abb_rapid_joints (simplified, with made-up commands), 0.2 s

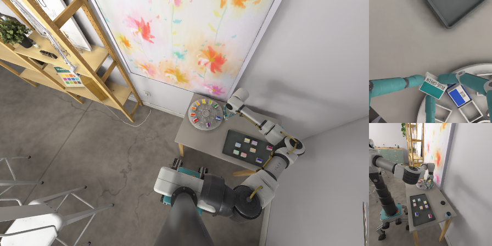R joints 70 38 -87 99 73 -83 -48, 581 -156 64, 0 0 -100, -33 94 0, 25, tips 0 -17 198, 17 9 199, -18 10 199. Torso joints 429. Base. Camera 37 9 1129, 34 12 -93, 31 -95 -1
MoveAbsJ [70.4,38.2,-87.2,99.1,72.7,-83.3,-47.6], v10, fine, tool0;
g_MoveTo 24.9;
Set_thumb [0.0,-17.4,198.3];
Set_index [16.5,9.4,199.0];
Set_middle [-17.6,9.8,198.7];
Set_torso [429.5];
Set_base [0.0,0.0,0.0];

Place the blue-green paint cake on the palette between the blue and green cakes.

MoveAbsJ [71.1,30.3,-87.3,91.0,72.9,-83.3,-51.2], v300, fine, tool0;
g_MoveTo 10.0;
Set_thumb [0.0,-9.3,196.2];
Set_index [2.7,3.0,194.8];
Set_middle [-5.0,2.8,194.8];
